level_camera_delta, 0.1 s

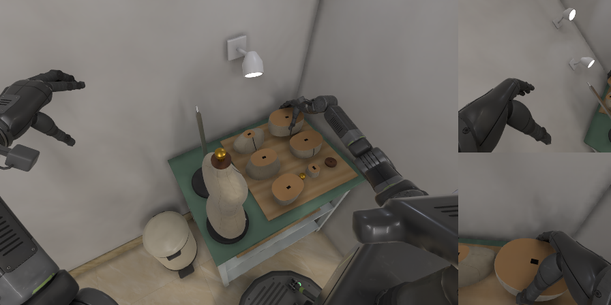R 243 819 823, -46 88 -5, -17 -3 98, 96, tips 16 -22 118, 21 110 122, 3 111 123, -13 112 119, -33 121 89. L -325 324 354, 9 82 57, -13 57 -81, 96, tips 15 12 123, 21 -106 124, 4 -106 125, -13 -107 122, -28 -104 102. Base. Camera 1640, -3 80 60, 100 3 0

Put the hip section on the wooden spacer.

R500486501t499517505i499486504m501490502r500497501l500500500 L500500500500500500500 B500500500
